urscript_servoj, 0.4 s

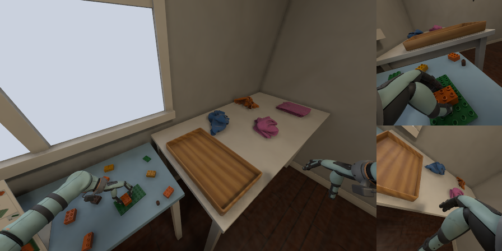R joints 3 143 -34 127 57 0 76, 379 -439 257, 0 0 -100, 100 0 0, 81, tips 13 -10 103, 18 89 104, 3 90 105. L joints 24 52 -25 78 124 -75 -15, 441 289 24, -35 -37 -86, -74 68 1, 29, tips 14 -17 104, 18 -58 106, 3 -58 105. Torso joints 246. Base. Head -1 28. Camera 149 -1 649, 82 -1 -58, -1 -100 0
servoj([0.0472, 2.5030, -0.5956, 2.2122, 0.9907, -0.0031, 1.3188]) # right
rq_move(0) # right
set_thumb([0.013, -0.010, 0.103]) # right
set_index([0.018, 0.089, 0.104]) # right
set_middle([0.003, 0.090, 0.105]) # right
servoj([0.4187, 0.9136, -0.4406, 1.3547, 2.1617, -1.3164, -0.2629]) # left
rq_move(164) # left
set_thumb([0.014, -0.017, 0.104]) # left
set_index([0.018, -0.058, 0.106]) # left
set_middle([0.003, -0.058, 0.105]) # left
set_torso([0.246])
set_base([0.000, 0.000, 0.0000])
set_head([-0.0142, 0.4910])

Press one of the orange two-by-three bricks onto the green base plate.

servoj([0.0484, 2.5022, -0.5965, 2.2126, 0.9904, -0.0039, 1.3185]) # right
servoj([0.4233, 0.9288, -0.4403, 1.3732, 2.1728, -1.3284, -0.2456]) # left
rq_move(125) # left
set_thumb([0.014, -0.009, 0.104]) # left
set_index([0.018, -0.068, 0.106]) # left
set_middle([0.003, -0.068, 0.105]) # left
set_base([0.000, 0.000, 0.0001])
